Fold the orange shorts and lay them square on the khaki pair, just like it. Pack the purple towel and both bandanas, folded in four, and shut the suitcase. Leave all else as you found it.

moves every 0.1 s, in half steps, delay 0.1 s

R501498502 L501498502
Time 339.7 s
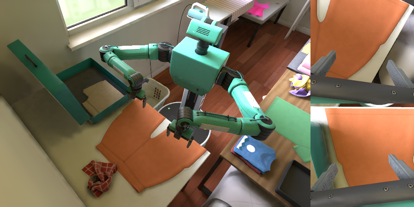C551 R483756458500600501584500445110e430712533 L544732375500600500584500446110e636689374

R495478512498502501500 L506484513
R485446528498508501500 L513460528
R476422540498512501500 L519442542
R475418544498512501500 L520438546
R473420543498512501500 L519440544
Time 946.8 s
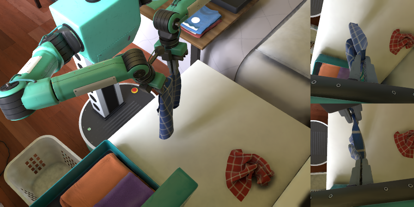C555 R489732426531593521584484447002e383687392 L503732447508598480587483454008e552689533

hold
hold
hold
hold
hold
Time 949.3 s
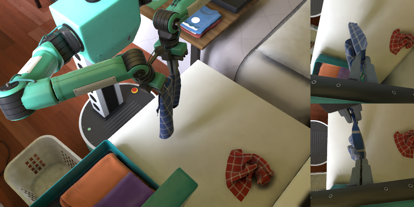C555 R489732426531593521584484447002e383687392 L503732447508598480587483454008e552689533

hold
hold
hold
hold
hold
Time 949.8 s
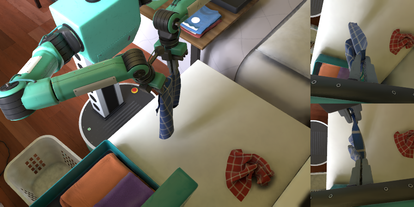C555 R489732426531593521584484447002e383687392 L503732447508598480587483454008e552689533

hold
hold
hold
R493510532501506502500 L499510527501506502500
R488522560501510502500e506486508 L498522554503512503500e524514535
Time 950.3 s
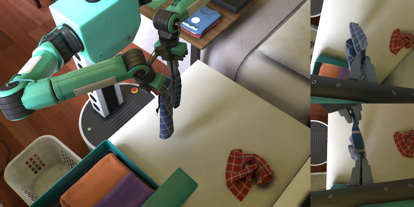C555 R489732426531593521583484447002e383687392 L503732447508598480587483454008e552689533

R486528577501512502500 L498528569503514503500e529518546
R488526578503512503500 L498526569503514503500e529522546
R486528574504514505500 L496528566503516503500e527526545
R487528571504514505500 L497530565504516505500e526526546
R485528573503512503500 L497530565504514505500
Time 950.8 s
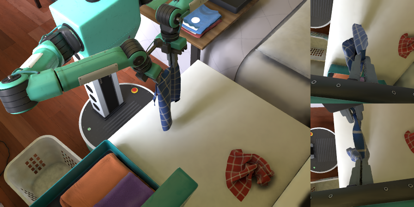C555 R486740445531593519577488437002e385683394 L502740464503598481580486442008e559694544

R485526573503512503500 L497528565504514505500
R485526573503512503500 L497526565503516503500
R486528567503512503500 L498528559503514503500
R494534539 L501532536
R503536510e521504500 L505538509501504502500
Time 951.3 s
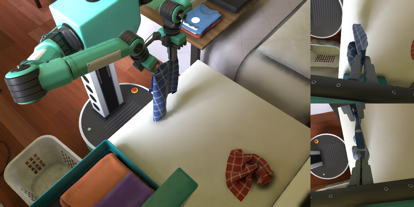C555 R483747462530594518570491429002e393677398 L502747479498599483573490433008e564700557

R506540492 L505540493
R508540488 L508540488
R517542480503500503500 L517542480501500502500
R532544470504498505500 L530544470504500505500e504530489
R539546462505498506500 L537546463507500505500e504532486
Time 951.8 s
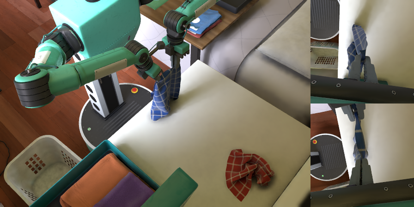C555 R486757461529594519570492429002e398680396 L504758477496599485572492431008e566707557

R540546461504498505500 L540546461504500505500e504532489
R537544463505498503500 L539546462504502505500e503530487
R536544465505498503500 L537546463504502505500
R534548466 L534546466
R534550466e530532496 L533550467
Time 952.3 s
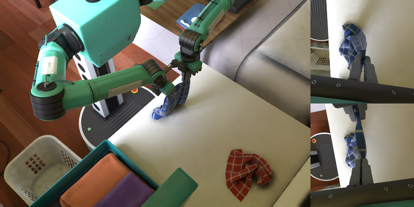C555 R497771450524594525572500430002e405692393 L516772466490599490572500431008e567715553

R534552469 L533550467
R534550469 L531552469500500500500
R531552469 L531552469
R533550467 L533550467
R533550467 L533550467
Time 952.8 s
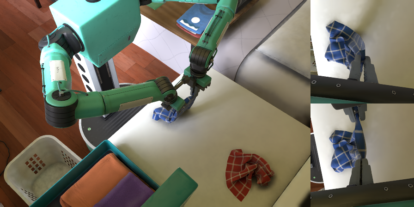C555 R506786441524594525572500430002e412700392 L525786458490599490572500430008e566723549

R534550469 L531552469
R535556468 L534558466e492530475
R537562463 L536562465e491532474
R539566462 L539564462e490530472
R539566462 L537566463
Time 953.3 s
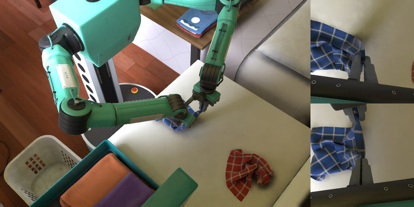C555 R515799433524594525572500430002e420712391 L534800449490599490572500430008e565731543

R539564462e537554510 L539564462
R534558466e536550512 L534560466
R522538479e523532509 L522536479
L505512493
hold
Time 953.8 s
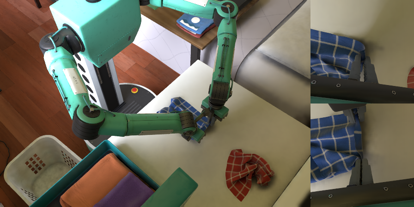C555 R524815424524594525572500430002e428724394 L543816441490599491572500430008e562739536

hold
hold
hold
R500498500 L500498500
R499498498 L499496498
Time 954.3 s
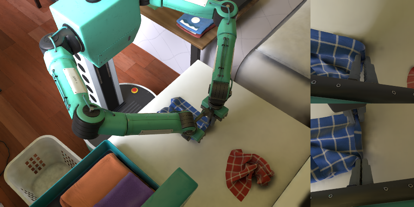C555 R524815424524594524572500430002e428724394 L543816441491599490572500431008e562740536

hold
hold
hold
R498498501500500500511
R497498500500500500524
R496498498
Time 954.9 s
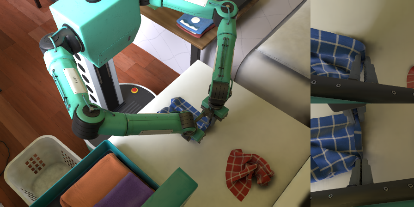C555 R524815423524594524572500430010e428724394 L543815440491599490572500431008e562740535

R494498500500500500513
hold
R493492498498498501500
R478472495495490504500
R460448492492480506505
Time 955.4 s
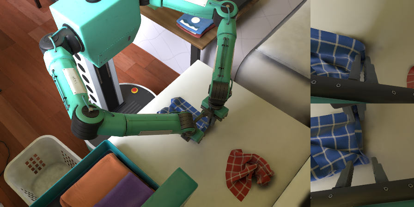C555 R523815423523594524572500431039e427723393 L543815440491599490572500431008e562740535

R451436492491476508500 L498498501
R450438493490476506500
R459458504490470503500
R466480516488464502500
R471492522487462500500
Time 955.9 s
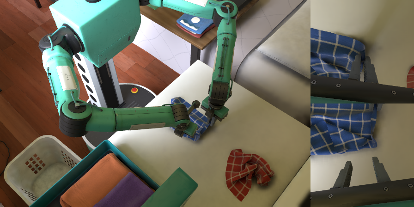C555 R513802421515597521583499445044e419714391 L543815440491599490572500431008e561740535

R471492522489462499500
R470492523489462499500e500482503
R468490521489464499500e500482503
R471490522489464499500
R471492519489462499500
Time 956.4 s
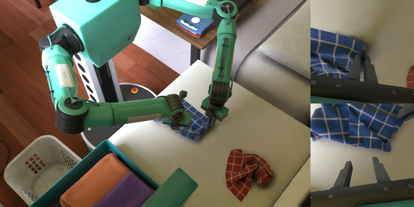C555 R505800426510598515597494477044e418709391 L543815440491599490572500431008e561739535

R471492519487462500500
R471492522487462500500
R471492522489464499500
R471492522489462499500
R471490522487462497500e498482504
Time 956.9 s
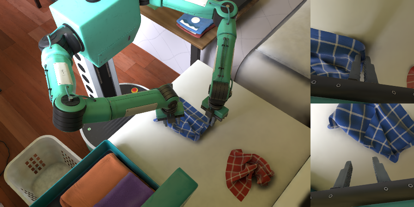C555 R498798431506600506599493514044e417706391 L543815440491599490572500431008e561739535

R471490522487462497500e500480506
R471492522489464499500
R473492520487464500500
R473492520487462500500
R473490520489462499500
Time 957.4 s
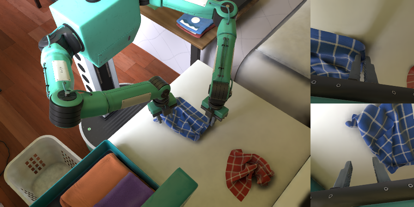C555 R490796436507600497588495547044e416701392 L543815440491599490572500431008e561740535

R473490520489462499500
R474492519489466499500
R483494514492478499500
R492496506497492500500
hold
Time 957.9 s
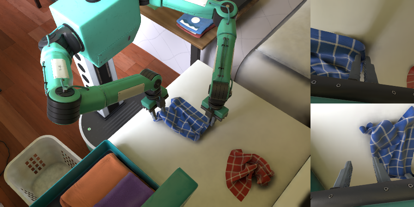C555 R484794441510599490570500572044e415698393 L543815440491599490572500431008e561740535

hold
R496500495507514502500e491500495 L494474508
R492500491513526503503 L487452516502500499500
R490498488514532501500 L484438519503500497500
R490500488516532500500 L484440519503500497500
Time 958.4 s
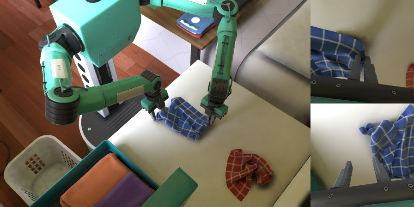C555 R484794440508599494575498566044e413698392 L542811441491599490572500431008e562737537

R490500488517532501500 L486440517503500497500
R490500488515532503504 L486442517503500497500
R491498489515532503500 L484442519503500497500
R493498488515532503500 L485442520503500497500e501464504
R493498488515532503500 L484440519
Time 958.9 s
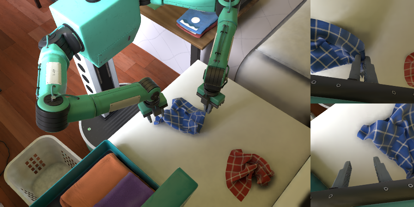C555 R481794436507600506591492540048e405702389 L538796446493600493572500431008e564729539

R490498488514530501500 L486440517503500497500
R490500488514530501500 L484442519
R493500488515532503503e474512493 L484440519503500497500
R493498488515532503500e475512495 L487442519503500497500
R493498488515532503503e471514493 L486442517503500497500
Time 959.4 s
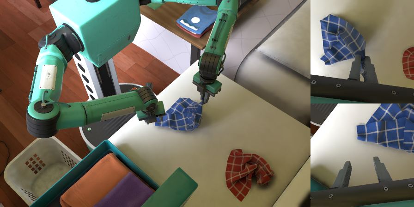C555 R479795433508598517599490511049e397706386 L534781450496600495572500431008e564720542

R493498488515532503500e471516493 L484442519
R493498488516532500500e473514496 L484440519503500497500
R493498488514530501500 L485442520
R493498488515530503500 L486442517503500497500
R494498487515532503500 L486442517e494466502
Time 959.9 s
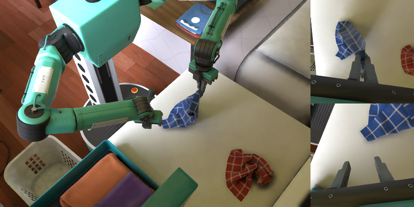C555 R478794429512595527598492484052e388709385 L531767454498600497572500431008e564712543

R494498487514532501503 L484442519503502497500e493464501
R493498488515532503500 L485442520503500497500e494466505
R494498490514530501500 L487446519503500497500
R496498493508518501500 L492464512
R499498498503506500500
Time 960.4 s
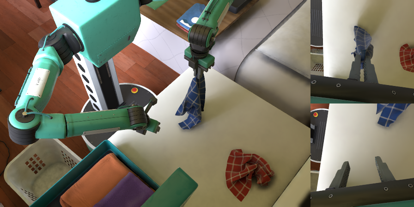C555 R476794425520591536589499454055e380712384 L527751459500600500572500431008e562703545

hold
R500498503
hold
hold
hold
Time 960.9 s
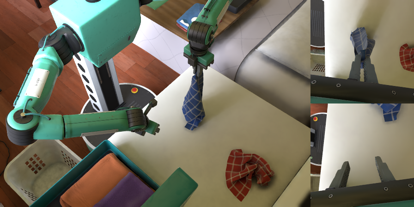C555 R476794425521591537587500451055e379713384 L526749459500600500572500431008e562702545

L500498503
R500498503
L500498506
hold
hold
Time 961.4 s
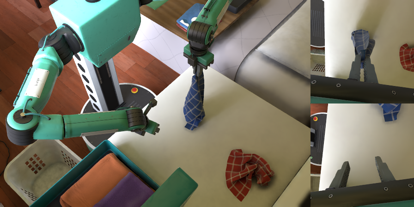C555 R476794425521591537587500451055e379713384 L526749459500600500572500431008e562702545

R500498503 L498498501
hold
R500494503 L498496501
R500484503e503488500 L500486503e500490497
R500472503e504474499 L500472503e500474497
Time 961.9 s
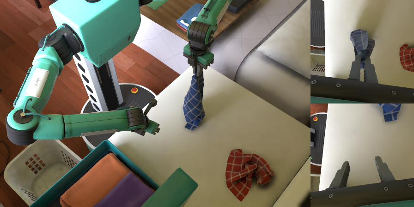C555 R476794425521591537587500451055e379712384 L526749459500600500572500431008e562702545

R500460503e504460499 L500458503e500460497
R498448504e503454500 L498448504e500456497
R498440501e500450500 L500440503e499452498
R498444501e501454502 L500446503e499454498
R500456503e503462500 L498456501e500460497
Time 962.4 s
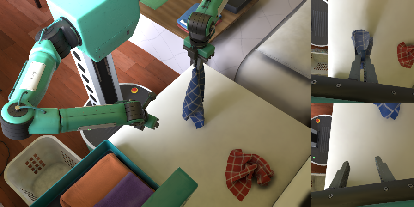C555 R476783425521591537587500451055e379702384 L526738459500600500572500431008e562692545

R500458503e504462499 L498458501e500462497
R500456503e504458499 L500454503e500458497
R498454501e503456500 L498454504e500458497
R498456504e504458499 L498456504e500460497
R500454503e504458499 L500456503e500458497
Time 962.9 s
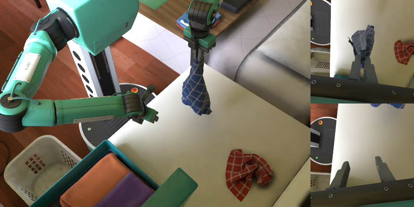C555 R476771425521591537587500451055e379691384 L526726459500600500572500431008e562680545

R500454503e504456499 L500454503e500456497
R498456501e504456499 L500456503e500458497
R498464501e507460499 L500464503e500462497
R500476503e507472499 L500476503e500474497
R500490503
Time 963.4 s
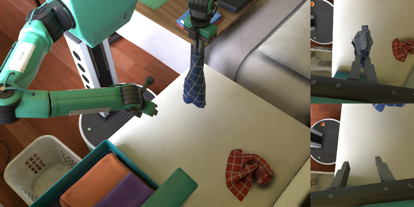C555 R476760425521591537587500451055e379679384 L526715459500600500572500431008e562669545

hold
hold
hold
hold
hold
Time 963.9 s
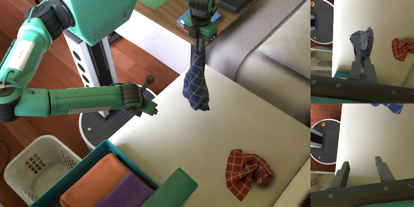C555 R476759425521591537587500451055e379677384 L526714459500600500572500431008e562667545

R501504504511504491500
R504510505521508482500
R503514503526510478500
R504512505526510478500
R505512506526510478500
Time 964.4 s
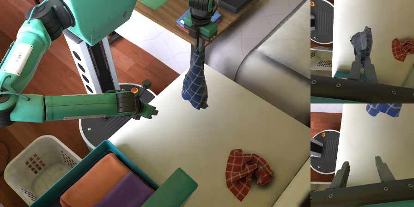C555 R476761425529584545585498448055e373684384 L527714459500600500572500431008e562667545

R505512506526510478503
R505512503526510478500
R504512502527508480500
R503510503527508480500
R503510503524510479500e479550510
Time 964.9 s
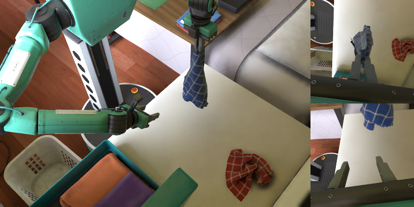C555 R478765426550562561579496439058e363699385 L526714459500600500572500431008e562667545

R503510503526510478500e481550511
R504510502526510478500
R504510502526510478500
R504510502524510479500
R501510502526510478500
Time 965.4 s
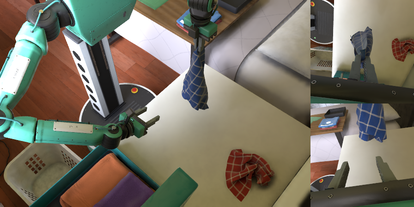C555 R479768426564538567574496432058e357712388 L526714459500600500572500431008e562667545

R501510502526510478503
R501510502526510478500
R502508499524508479500
R502504499515506487500
R501500502 L500498503
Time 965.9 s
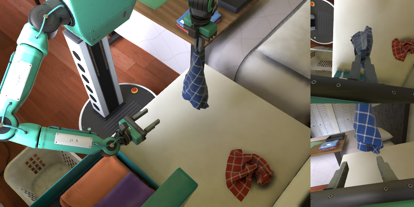C555 R479771425575506566566500425061e354727394 L526714459500600500572500431008e562667545

hold
hold
hold
hold
L498498504500484500500
